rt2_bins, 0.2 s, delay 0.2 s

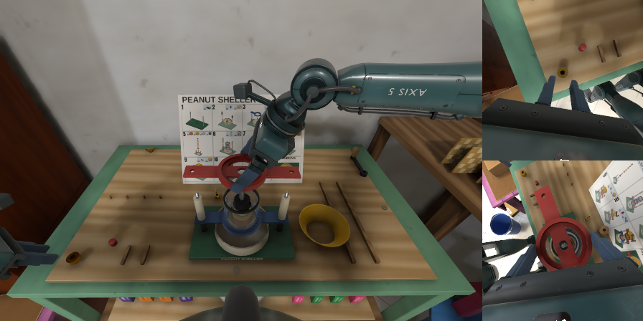R 437 -3 260, 9 50 -86, 99 -17 0, 102. L 333 434 94, 37 -21 -91, -52 -86 -1, 29. Base. Head 0 40. Camera 114 0 549, 77 0 -64, 0 -100 0

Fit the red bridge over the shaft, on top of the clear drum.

0 128 128 112 128 128 128 22 128 128 128 128 128 128 187 128 128 128 128 128
